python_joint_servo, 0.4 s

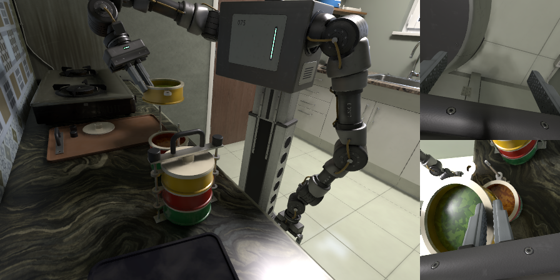R joints 109 29 -109 96 -45 39 -96, 522 -77 1121, -22 58 -78, 97 4 -24, 10. L joints -9 23 -73 51 8 -25 59, 72 275 423, 9 0 -100, 21 98 2, 110. Torso joints 793. Base. Camera 844 479 1287, -65 -60 -47, -70 71 6
right.servo_j([1.903, 0.512, -1.899, 1.672, -0.781, 0.686, -1.675])
right.gripper.move(0.010)
left.servo_j([-0.155, 0.404, -1.280, 0.893, 0.139, -0.433, 1.028])
left.gripper.move(0.110)
torso.move(0.793)
base.move(0.000, 0.000, 0.000)

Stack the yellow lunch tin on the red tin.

right.servo_j([1.886, 0.296, -1.968, 1.448, -0.779, 0.849, -1.870])
right.gripper.move(0.000)
left.servo_j([-0.156, 0.404, -1.281, 0.895, 0.141, -0.435, 1.027])
